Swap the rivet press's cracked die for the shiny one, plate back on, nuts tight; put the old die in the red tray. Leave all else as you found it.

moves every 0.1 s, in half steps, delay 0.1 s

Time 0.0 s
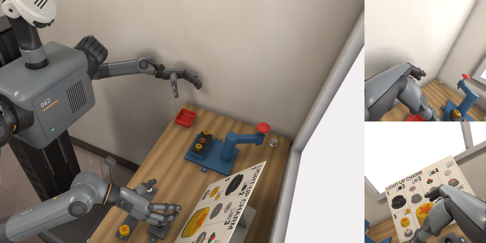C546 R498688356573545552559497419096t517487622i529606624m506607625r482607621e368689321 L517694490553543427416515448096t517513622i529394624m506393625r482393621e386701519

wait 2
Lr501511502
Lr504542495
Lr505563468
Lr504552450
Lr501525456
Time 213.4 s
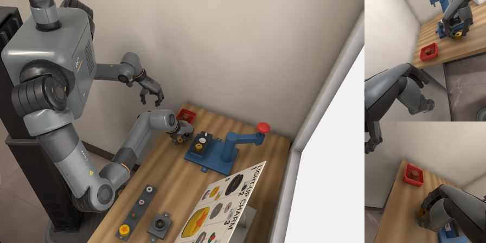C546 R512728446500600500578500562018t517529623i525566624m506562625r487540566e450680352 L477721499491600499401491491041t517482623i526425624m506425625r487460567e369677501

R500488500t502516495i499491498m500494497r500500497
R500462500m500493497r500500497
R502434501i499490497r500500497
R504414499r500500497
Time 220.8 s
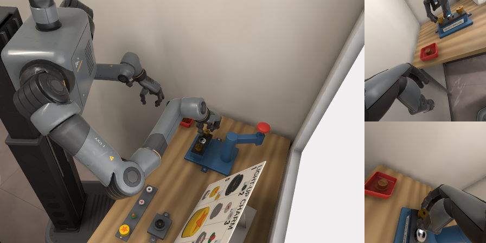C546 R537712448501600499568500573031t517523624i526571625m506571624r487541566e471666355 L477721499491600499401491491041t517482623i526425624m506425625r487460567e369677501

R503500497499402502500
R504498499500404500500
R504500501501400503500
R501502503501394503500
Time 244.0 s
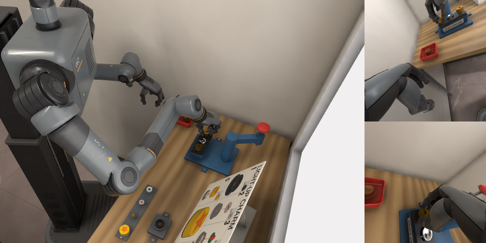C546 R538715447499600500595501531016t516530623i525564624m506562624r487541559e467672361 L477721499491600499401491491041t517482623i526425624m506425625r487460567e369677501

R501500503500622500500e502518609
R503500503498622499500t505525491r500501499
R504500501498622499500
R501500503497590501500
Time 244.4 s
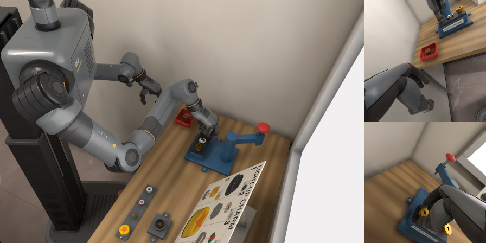C546 R538715448500600501589500455016t516530623i525564624m506562624r487542558e465678383 L477721499491600499401491491041t517482623i526425624m506425625r487460567e369677501

R501500503497542501500
hold
hold
hold
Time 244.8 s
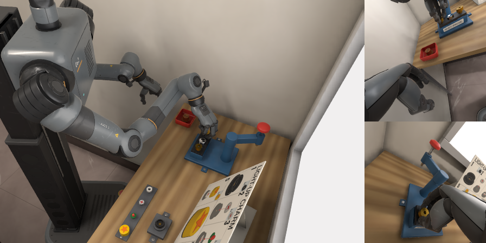C546 R538715448501600501564500423016t516530623i525564624m506562624r487542557e465676397 L477721499491600499401491491041t517482623i526425624m506425625r487460567e369677501

R502498501t504516496i499492498m500494498
R502496501t501503500i500498500m500499500
R502492501t500499500i500501500m500501500e507494498
R502490501500496500500t500499500i500501500m500501500e509494493
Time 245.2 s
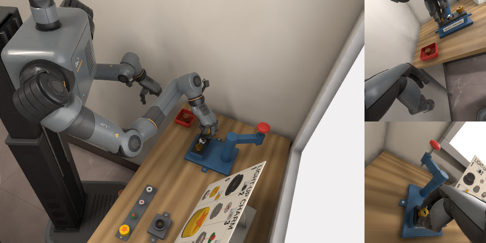C546 R538714448500600501564500423019t516528624i525565625m506563624r487542557e465676397 L477721499491600499401491491041t517482623i526425624m506425625r487460567e369677501

R499488502498470499500t500499499i500502499m500502499
R497490501497438501500t500499499i500503499m500502499
R498494499499410502500t500495500i501505500m500505500r500499503
R499498497500390500500t501496500m500506500r500499505e501500384
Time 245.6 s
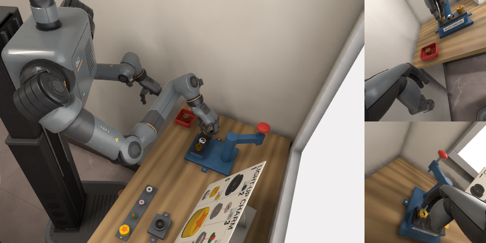C546 R538712448500600500584500446023t516526623i525567624m506566624r487542557e466677390 L477721499491600499401491491041t517482623i526425624m506425625r487460567e369677501

R497500497500380500500i500502501m500505501r500498506
R497500497500378500500m500502500r500499505
R498500499500380500500r500499504e519454403
R500498500500382500500r500500503
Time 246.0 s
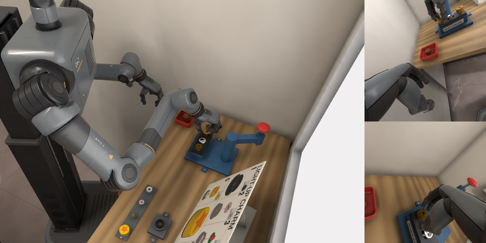C546 R537712448500600499595500530031t516523623i526570625m506571624r487540564e466674366 L477721499491600499401491491041t517482623i526425624m506425625r487460567e369677501

R503498499502386501500r500500502
R503500497502392501500
R505498498500396500500
R505498498499398502500e551444524
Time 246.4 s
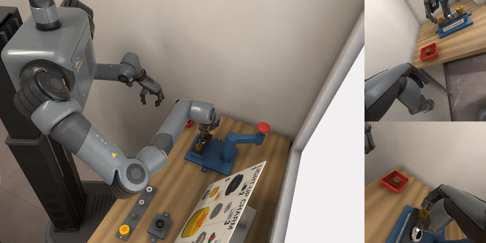C546 R537713447501600499542500591031t517523623i526570625m506571624r487540566e475660353 L477721499491600499401491491041t517482623i526425624m506425625r487460567e369677501

R504500499499398502500
R501504503501394503500
R501506503501402503500
R501504504501440503500
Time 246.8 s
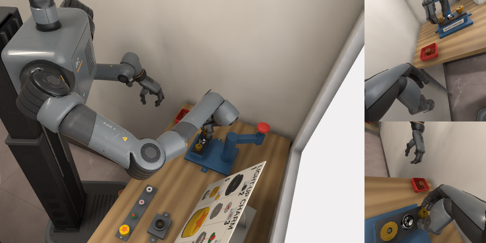C546 R538713447501600500468500595031t517523623i526570625m506571624r487540566e485651363 L477721499491600499401491491041t517482623i526425624m506425625r487460567e369677501

R499500502499478502500
R498498499500496500500
hold
hold
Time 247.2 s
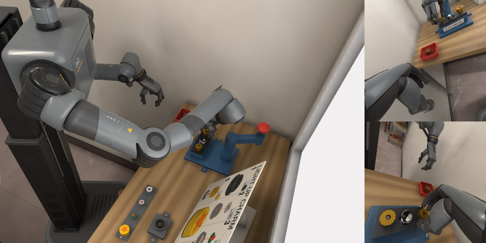C546 R538714448501600501451500587031t517523623i526570625m506571624r487540566e487649371 L477721499491600499401491491041t517482623i526425624m506425625r487460567e369677501

hold
Ri500499500
R500502500t500504501i499494500m500496501
R501504498
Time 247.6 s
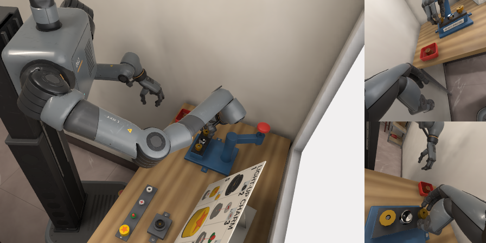C546 R538714448500600500452500587030t517523623i526570625m506571624r487540566e487649371 L477721499491600499401491491041t517482623i526425624m506425625r487460567e369677501

Rt500504500i499494500m500496500
R500502500t500506500i499494500m500494500
R500502500t500506500i500499500m500494500
R500502500500506500500t500501500m500495500
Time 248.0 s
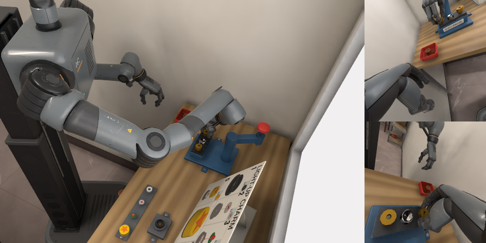C546 R538714447500600500452500588020t517527624i525564625m506565625r487540566e487650371 L477721499491600499401491491041t517482623i526425624m506425625r487460567e369677501

R500502500500530500500t501507498i500494498m500498498
R500502500500558500500t502517495i499488497m500493497r500500498
R499502497500582500500t503527491i499485496m500489495r500500497
R499502497500594500500t504529489i499484495m500488495e456534434
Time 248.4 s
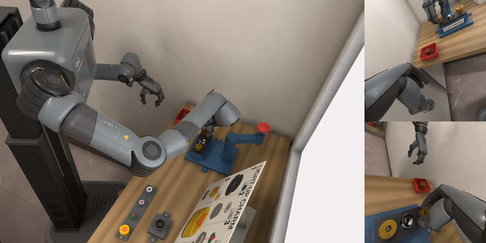C546 R538715448501600500479501598018t516528624i525563625m506563624r487540565e485651365 L477721499491600499401491491041t517482623i526425624m506425625r487460567e369677501

R498502499502600501500r500500497e447548452
R498500499502602501500t505527490m500487494r500500497
R497502501502604501500i499484494
R499502502500610500500r500500497
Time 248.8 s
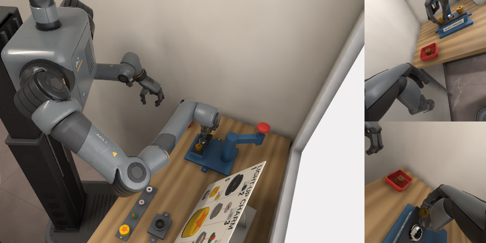C546 R538715448500600500550500586016t515530623i525563625m506564624r487540562e475660354 L477721499491600499401491491041t517482623i526425624m506425625r487460567e369677501

R499500502500618500500
R500500500501622498500
R500500500498622499500t506527490r500501498
R500502500498622499500e494528608
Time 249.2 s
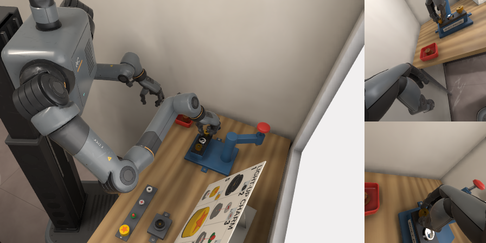C546 R538715448500600501598500518016t515530623i525563625m506563624r487540559e465674364 L477721499491600499401491491041t517482623i526425624m506425625r487460567e369677501

R502502501500622500500
R502500501499622502500r500501499e507494625
R500500500497608501500e514476611
R498500499496564501500
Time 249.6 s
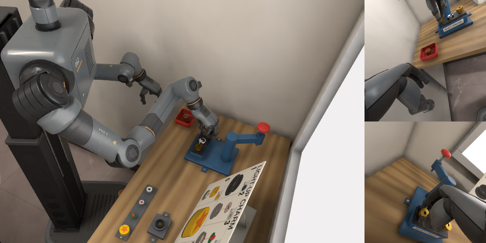C546 R538715448500600502577501436016t515529624i525562625m506563624r487542557e465678388 L477721499491600499401491491041t517482623i526425624m506425625r487460567e369677501

hold
R498500499
Rt506523492i499487495m500490496r500501499
Rt505517495i499490497m500493497
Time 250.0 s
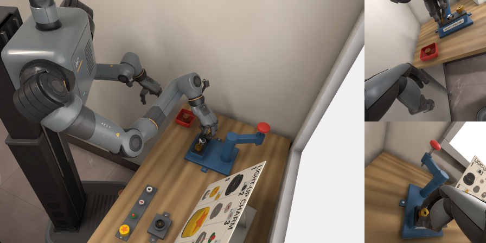C546 R538715448501600500564500423016t516529624i525562625m506563624r487542557e466675396 L477721499491600499401491491041t517482623i526425624m506425625r487460567e369677501

R500498500t502507498i500496499m500497499
R500496500t499500500i500499500m500501500r500499501
R500494500t499499500i500501500
R500490500500498500500t499499500i500501500m500501500
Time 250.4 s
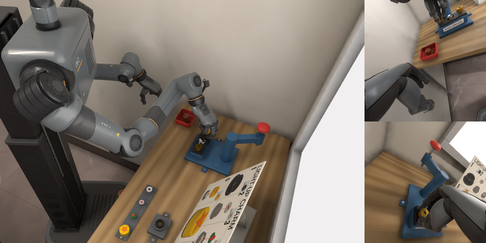C546 R538715448500600500564500423019t516528624i525564625m506564624r486543556e466675396 L477721499491600499401491491041t517482623i526425624m506425625r487460567e369677501

R497488501500476500500t500499500i500502500m500502500
R498488499500446500500t500496499i500504499m500504499
R499494497500416500500t501495499i501507499m500507499r500499504e503510406
R499498497500392500500t501496500i500505500m500505500r500498506
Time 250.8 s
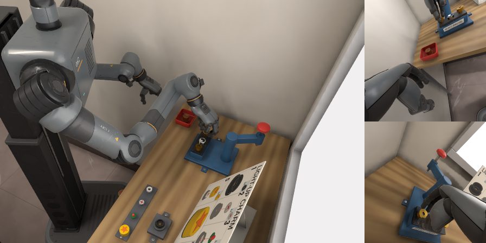C546 R538712448500600500582500443025t516525624i525567625m506568624r487542557e466676391 L477721499491600499401491491041t517482623i526425624m506425625r487460567e369677501

R497500497500382500500t501499500i500503500m500502501r500498506e503486378
R496500499500380500500r500500505
R498500499500378500500r500500504
R500500500500378500500
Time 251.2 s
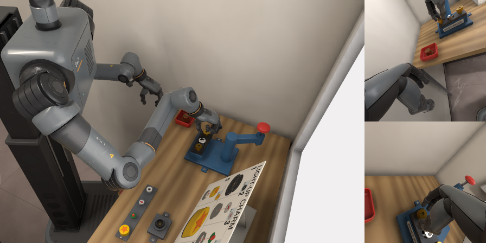C546 R537712448500600499597500526031t517523623i526571625m506571625r487540565e467674366 L477721499491600499401491492041t517482623i526425624m506425625r487460567e369677501

R503498499502386501500
R503498499502394501500
R503498497502400501500
R503498497499404502500
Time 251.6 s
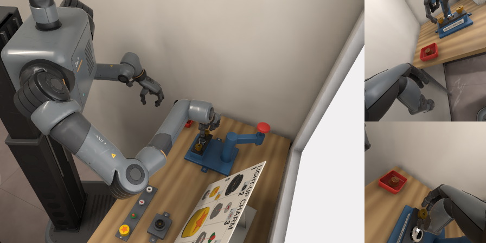C546 R537713447501600499546500589031t517523623i526571625m506571625r487540567e474661353 L477721499491600499401491491041t517482623i526425624m506425625r487460567e369677501

R504498499499404502500
R504502501499398502500
R503508503501394503500
R501508504502422501500
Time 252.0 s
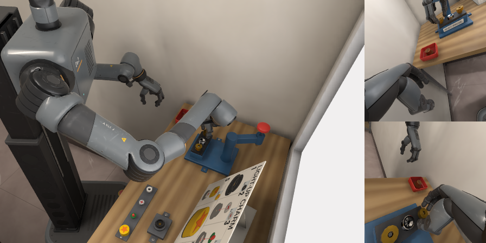C546 R538713447501600499475501597031t517523623i526571625m506571625r487540567e484650361 L477721499491600499401491491041t517482623i526425624m506425625r487460567e369677501

R499502504502464501500
hold
hold
hold
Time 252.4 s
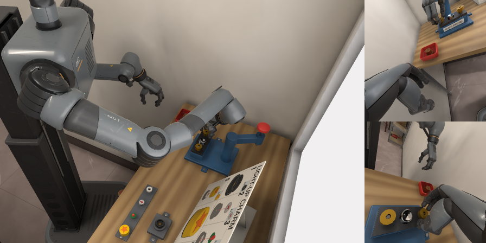C546 R538714447501600501451500587031t517523623i526571625m506571625r487540567e488649371 L477721499491600499401491491041t517482623i526425624m506425625r487460567e369677501

hold
hold
R499502502
hold
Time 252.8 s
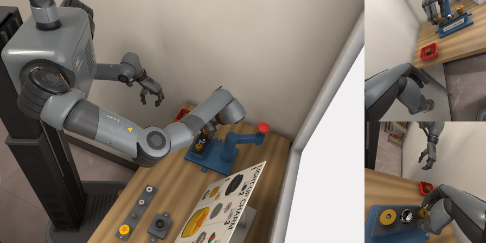C546 R538714448501600500451500587031t517523623i526571625m506571625r487540567e488649371 L477721499491600499401491491041t517482623i526425624m506425625r487460567e369677501

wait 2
Ri500499500m500498500
Rt500504500i500495500m500494500
hold
Rt500504500i500495500m500494500
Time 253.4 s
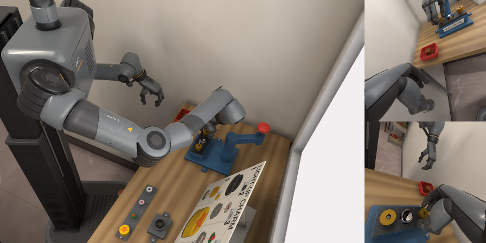C546 R538714448501600500451500587029t517524623i526570625m506569625r487540567e488649371 L477721499491600499401491491041t517482623i526425624m506425625r487460567e369677501

R500502500t500503500i500495500m500494500
Rt500503500i500495500m500494500
Rt500501500i500499500m500499499
R501500498t501511497i500495498m500495497r500501498
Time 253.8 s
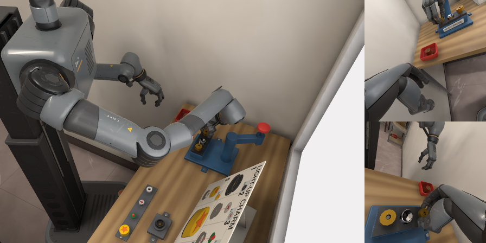C546 R538714448501600500451500587020t517527623i525565625m506562625r487540567e487649371 L477721499491600499401491491041t517482623i526425624m506425625r487460567e369677501

Rt502522493i499491496m500491495r500500497
Rt503526491i499487496m500488495
Rm500488495r500500497
R500500500i499486496m500487495r500500497
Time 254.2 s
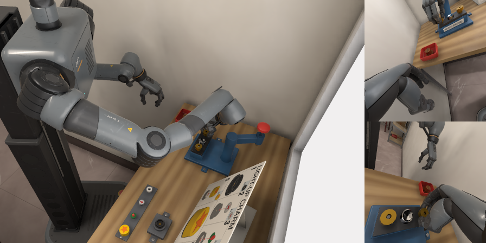C546 R538715447501600500451500587017t517529623i525564624m506562624r487540564e487649371 L477721499491600499401491491041t517482623i526425624m506425625r487460567e369677501

Rr500500497
R500502500r500500497
R500502500500502500500
R500502500500522500500t503525491r500501497
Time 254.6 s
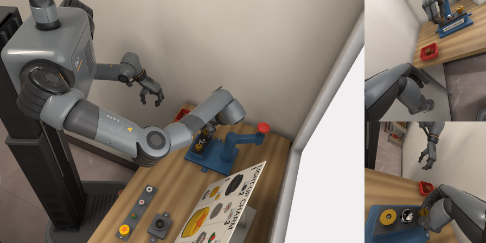C546 R538714448501600500451500587016t517529623i525564624m506561624r487540560e487649371 L477721499491600499401491491041t517482623i526425624m506425625r487460567e369677501

R500502500500552500500
R501502498500576500500
R498504499500592500500r500501499e461530429
R498504499502600501500e450546442
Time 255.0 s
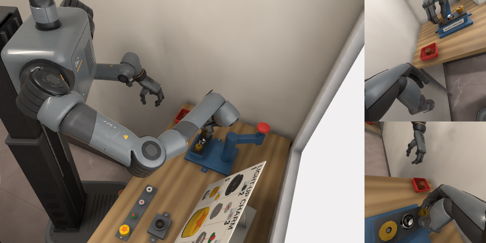C546 R538715448501600500482500598016t517529623i525564625m506561624r487541558e484651362 L477721499491600499401491491041t517482623i526425624m506425625r487460567e369677501

R498502499502600501500
R497502501502598501500
R497504501502604501500e444574514
R497504501502614501500
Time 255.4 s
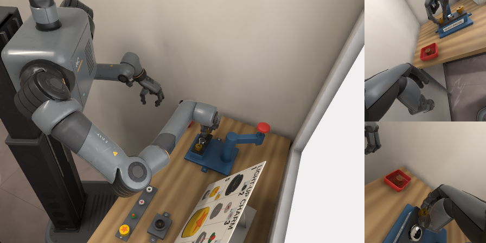C546 R538715448500600499552500586016t516529623i525563625m506561625r487542557e474661354 L477721499491600499401491491041t517482623i526425624m506425625r487460567e369677501

R497502501500622500500
R499502502500624500500
R499504502500624500500e488534600
R499502502500622500500e505512608
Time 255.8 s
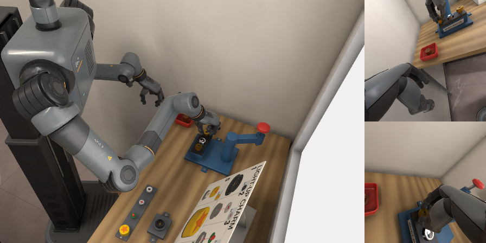C546 R538715448499600500596501527016t516530623i525564625m506562625r487542557e465676367 L477721499491600499401491491041t517482623i526425624m506425625r487460567e369677501

R501502503498622499500
R501502503498620499500e508484623
R499502502498582499500
R499502502498534499500
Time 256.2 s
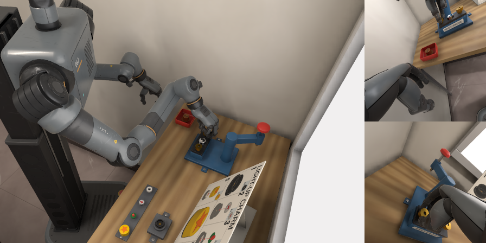C546 R538715448500600501575500434016t516529623i525563625m506561625r487542557e466676391 L477721499491600499401491491041t517482623i526425624m506425625r487460567e369677501

R497502501500508500500
hold
Rt505523492i499487496m500488495r500501499
R499500502t502511497i500494498m500494498
